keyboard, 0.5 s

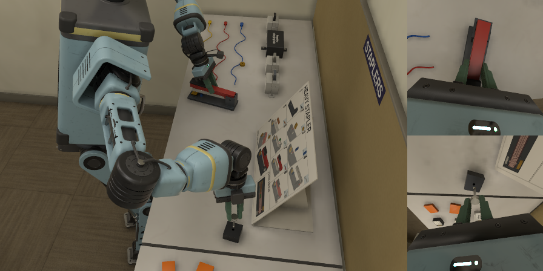R 89 981 629, 4 97 -25, 98 0 18, 20. L 38 1017 1256, 38 91 -16, -38 -1 -93, 27. Base. Camera 1087, 0 72 70, 100 0 0

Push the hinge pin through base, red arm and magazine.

R> r1 x20 L> d1 f6 s1 k1 l3 x10
